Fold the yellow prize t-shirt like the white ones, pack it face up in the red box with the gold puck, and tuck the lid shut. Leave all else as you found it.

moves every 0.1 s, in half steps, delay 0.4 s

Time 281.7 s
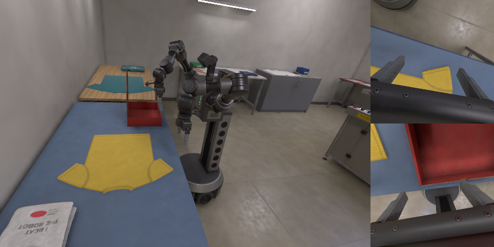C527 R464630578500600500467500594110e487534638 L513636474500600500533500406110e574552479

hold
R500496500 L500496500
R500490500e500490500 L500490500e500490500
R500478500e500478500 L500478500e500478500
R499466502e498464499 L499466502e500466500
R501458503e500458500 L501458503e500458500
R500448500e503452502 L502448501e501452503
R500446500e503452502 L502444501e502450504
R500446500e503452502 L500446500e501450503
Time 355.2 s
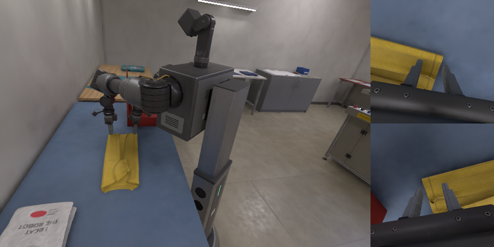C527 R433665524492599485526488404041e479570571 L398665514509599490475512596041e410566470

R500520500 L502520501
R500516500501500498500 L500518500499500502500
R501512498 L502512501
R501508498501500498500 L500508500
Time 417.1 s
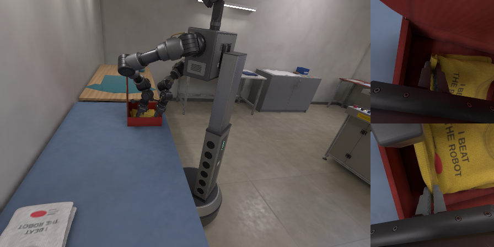C527 R458664579462592506478485596007e499574633 L425664571462592505477485596008e422557528

L501502498
hold
hold
hold
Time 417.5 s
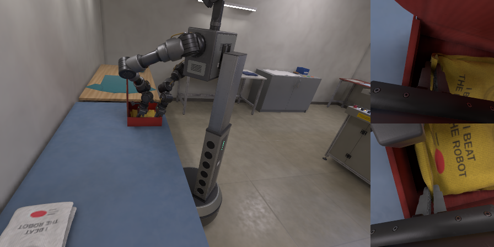C527 R458666576462593502477489597007e500576633 L426667568464593501477490597008e423559528

R501504498497500498500 L499504497496498500500
R501506498494500499500 L499506497494498499500
R502508497492498498500 L501508498492498498500
R501506498492498498500 L501508498492498498500
R501506498
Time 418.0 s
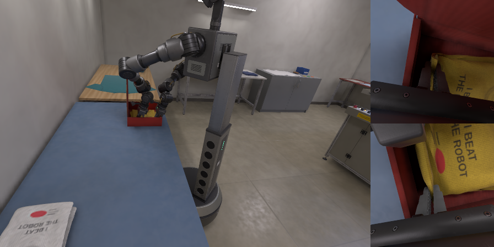C527 R459667576462593501476489597007e500576633 L426667567464593501477490597008e423559528

L499504497497500501500
hold
hold
hold
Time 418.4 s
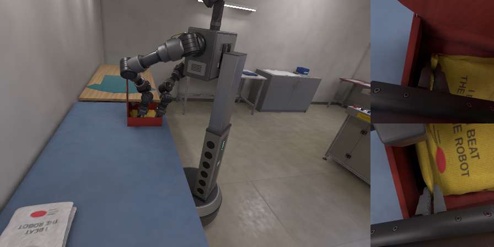C527 R459668576464593497476494597007e500576634 L426668567465594496476495597008e424560530

hold
R500502500498500499514 L499504497500500500513
hold
hold
R500502500 L499500502
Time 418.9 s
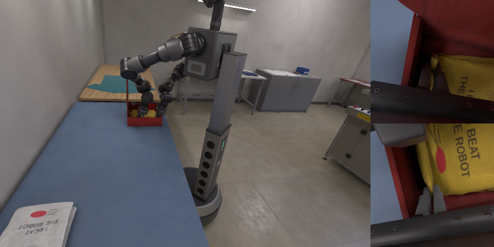C527 R459668576464593496476494597007e501576635 L426668567464593496476495597008e424560531

hold
hold
R500498500 L500498500498500499500
R499496497497500501500 L501496498497500498500
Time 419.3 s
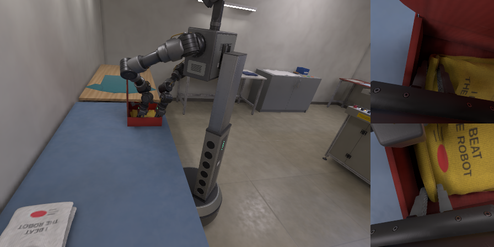C527 R459668575464593496476495597021e501576635 L426668566464593496476495597021e424561530

R500486496494498499500 L500486496494498499500
R502472497492498498500 L500472496494498499500
R502462497494498499500 L502462497494498499500
R499458497 L501458498
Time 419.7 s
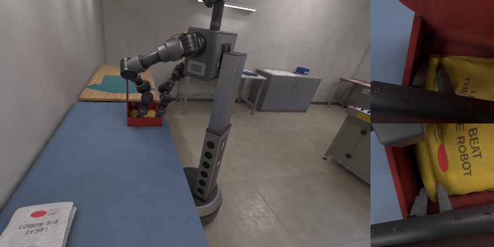C527 R459668575464593496476495597021e501576635 L426668567465594496476495597021e424561531

R500454500e487482513 L500454500
R499448502e485478512 L499448502
R499444502500500500503e485476509 L499446502
R501448503499500497500 L501448503
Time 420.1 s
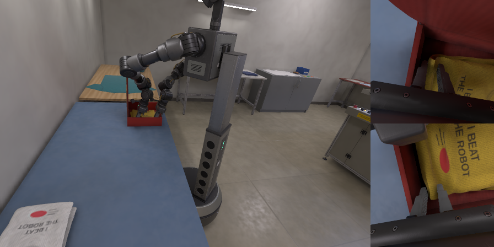C527 R459663575465593491474500597021e500575638 L426663566466594492475499597021e423558532

R503454507500500496504 L505454503498500499503e487462513
R503462511501500494500 L508460502499500497500e489456521
R504466517502500492504 L512466503499500497504e491458523
R507466523502500492500 L514466504499500497500e494462522
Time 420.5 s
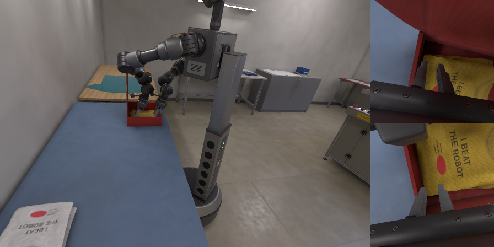C527 R459654575465593491474500597024e498571641 L426654566466594492475499597021e420553532

R508464529502502492505 L520464505499500497500e495466523
R512464533502500492500e487472520 L522462506e496462526
R510462537502500492504e481456526 L528462508501500498503e499458532
R511460542502500492500e478444531 L528460508501500498500e500448538
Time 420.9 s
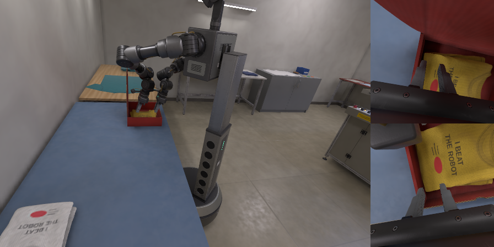C527 R460645577469595492474500597032e495567642 L428645567467594492475500597025e418545535

R513458543502500492504e477434533 L531458507500500496500e502450539
R516456547502500492500e476424535 L532456508e505452538
R514458546502500492503e479420534 L532458508499500497500e507458537
R511462542502500492500e484424530 L528464508499500497500e508460536
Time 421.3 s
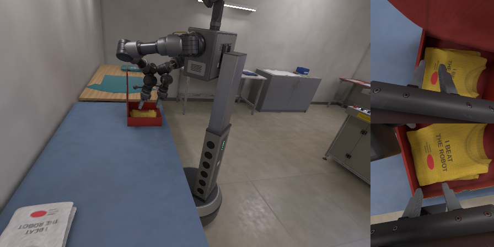C527 R462637584474596493475500597041e493561647 L432637568468595492475499597028e417537540

R511470532e489438521 L525470506e508464529
R509478524500500496500e493454515 L518478504e506474520
R505486515e496470510 L511486502
hold
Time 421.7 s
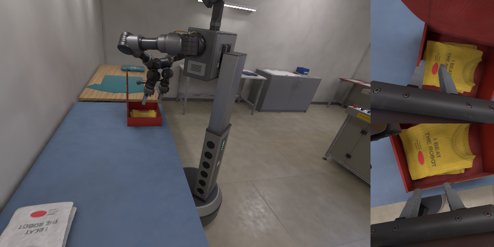C527 R464629593478597494475500597048e489547654 L439629570470595493475500597028e418528547

R501498503501500498503
R500500500
R500500500500500500500
hold
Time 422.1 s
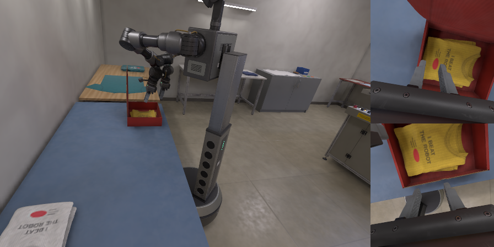C527 R466625597480598495475500597048e487537657 L442625570471595493475500597028e420523552

hold
R498508508501500498495
R492516516501500498486
R488528528500500496500
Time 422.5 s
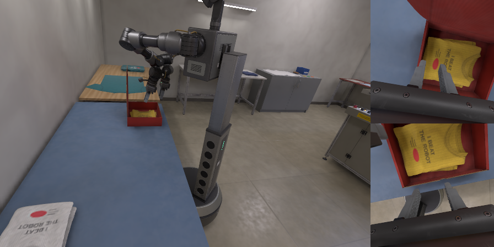C527 R466625597481598495475500597051e487537657 L442625570471595492475500597028e420523552

R485536535501500494487
R484546544502500492500
R483552546502500492488
R483554543502500489500
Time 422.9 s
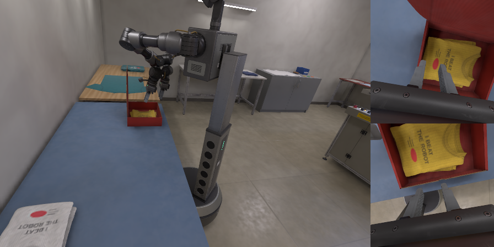C527 R465626599482598496475500597038e488538658 L442625570471595492475500597028e420523552

R483556539502500489497
R485560533502500492500
R488566528501500494500e504528486
R491570523501500494500e501534475
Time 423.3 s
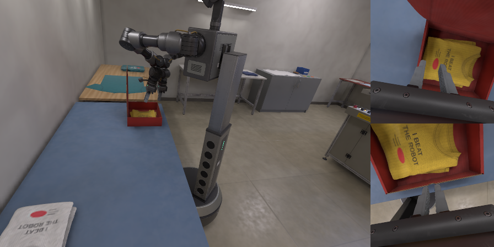C527 R461636608487599497475500597013e490542661 L442625570471595492475500597028e420523552

R491572518501500494500
R494574510503500495500
R496572507502500497500
R499564502
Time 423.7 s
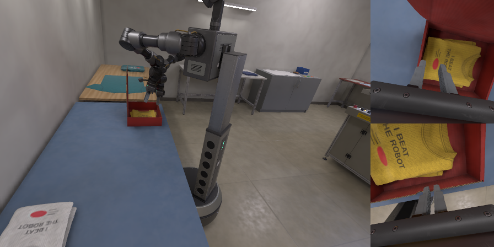C527 R459649614494600498475500597009e492548660 L442625570471595492475500597028e420523552

R502552501
R500538500
R500526500
R500514500500500500497
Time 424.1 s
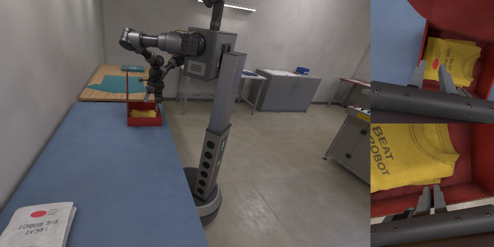C527 R457663616497600499475500597009e493556654 L442625570471595492475500597028e420523552

hold
R500500500
R500498500500500500507
hold
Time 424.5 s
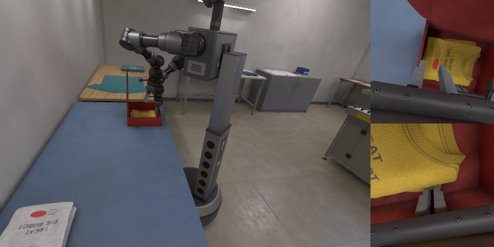C527 R457670616497600499475500597009e494562650 L442625570471595492475500597028e420523552

R500500500
hold
hold
hold
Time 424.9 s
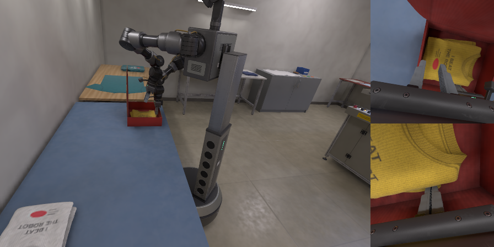C527 R458670616498600499475500597006e495562649 L442625570471595492475500597028e420523552

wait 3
R496502500
R491502499
R488500497
R488500497
R488500497
R489500498
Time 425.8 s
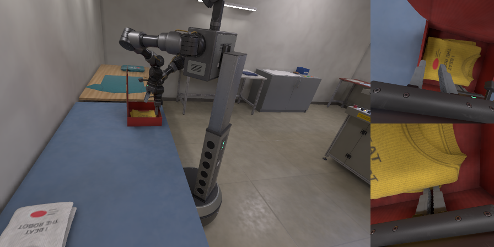C527 R457671616497600499475500597007e494563649 L442625570471595492475500597028e420523552

R489500498
R491500499
R494500499
hold
